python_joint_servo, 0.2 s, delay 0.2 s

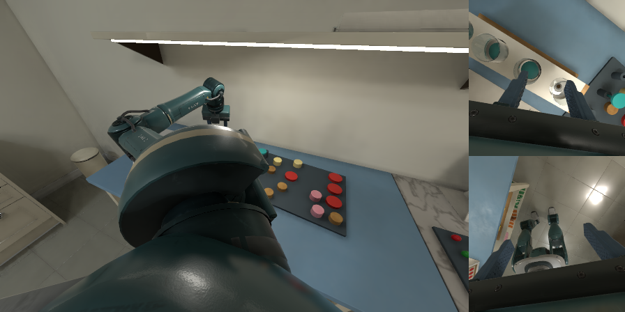R joints 129 41 -92 116 -54 97 -103, 327 -131 403, 0 0 -100, 0 -100 0, 110. L joints 105 127 -93 95 -113 86 -140, 142 734 216, 8 34 -94, 96 -29 -3, 58. Torso joints 481. Base. Head 75 39. Camera 51 83 571, 20 76 -62, 97 -25 0
right.servo_j([2.245, 0.709, -1.614, 2.021, -0.935, 1.698, -1.798])
right.gripper.move(0.110)
left.servo_j([1.840, 2.215, -1.619, 1.662, -1.971, 1.495, -2.444])
left.gripper.move(0.058)
torso.move(0.481)
base.move(0.000, 0.000, 0.000)
head.move(1.316, 0.674)

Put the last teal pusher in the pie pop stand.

left.servo_j([1.861, 2.043, -1.677, 1.720, -1.942, 1.504, -2.385])
head.move(1.314, 0.674)
